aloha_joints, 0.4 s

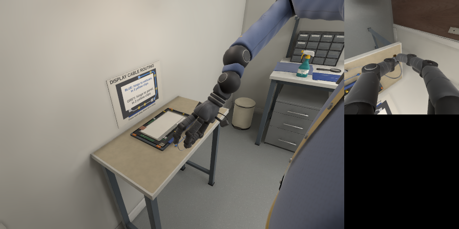R joints 94 54 -124 142 -25 -26 68, 499 -58 1028, 24 59 -77, -2 80 60, 13, tips 0 -18 180, 15 -3 169, -15 40 178. Torso joints 847. Base. Camera 164 330 1468, 61 -59 -52, -72 -70 -5
[1.647, 0.944, -2.163, 2.481, -0.438, -0.461, 1.189, 0.09, 0.000, -0.018, 0.180, 0.015, -0.003, 0.169, -0.015, 0.040, 0.178, 0.847, 0.000, 0.000, 0.000]

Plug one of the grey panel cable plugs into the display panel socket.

[1.651, 1.055, -2.163, 2.458, -0.470, -0.354, 0.832, 0.00, 0.000, -0.009, 0.177, 0.015, -0.010, 0.166, -0.015, 0.040, 0.178, 0.847, 0.000, 0.000, 0.001]
